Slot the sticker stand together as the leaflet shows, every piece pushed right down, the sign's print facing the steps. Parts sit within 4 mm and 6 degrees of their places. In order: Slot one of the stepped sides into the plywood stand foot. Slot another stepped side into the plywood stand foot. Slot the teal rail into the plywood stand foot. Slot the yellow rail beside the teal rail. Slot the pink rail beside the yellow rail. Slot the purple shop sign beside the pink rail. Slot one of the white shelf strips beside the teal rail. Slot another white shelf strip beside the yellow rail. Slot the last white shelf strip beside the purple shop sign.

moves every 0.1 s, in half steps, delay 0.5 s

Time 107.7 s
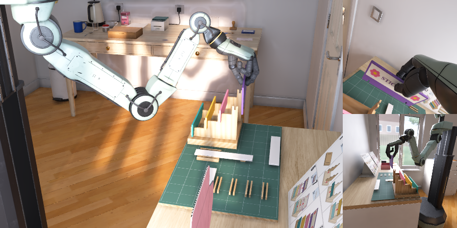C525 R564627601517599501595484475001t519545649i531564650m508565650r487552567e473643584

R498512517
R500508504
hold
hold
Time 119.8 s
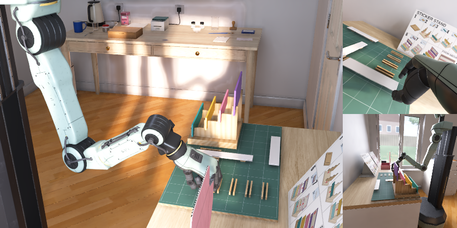C525 R523687520506597523597499476026t519525648i520588650m508552589r487548579e423672549

hold
R500500500
R500498500i499500500
Rt500500501
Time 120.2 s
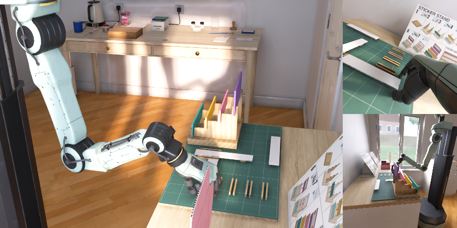C525 R523691520506597524597500476026t519525648i520588650m508552589r487548579e422673549

R499498502
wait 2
Rt500503499i500498500
Rt500507499i501495500
hold
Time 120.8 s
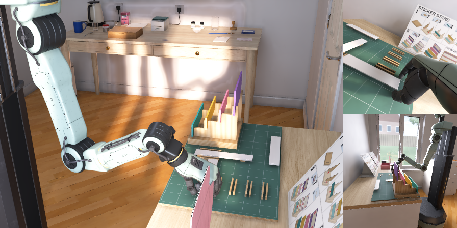C525 R523691520506597524597500476026t519525649i519588650m508552589r487548579e423673549

Rt500504500i500495500
Rt500503500i500495500
Rt500499500i500499500
Rt500509498i501490498m500500498r500501499
Rt502520495i503481495m500500496r500500497
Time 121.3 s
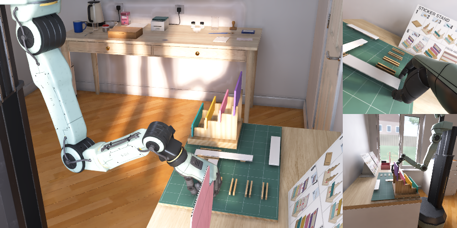C525 R523691520506597524597500476023t520527649i520586650m508552589r487548579e422673549

Rt502527492i504474492r500500496
Rm500500496
Rt502527491i504473491m500500496r500500496
Rm500500496
Rm500500496r500500497
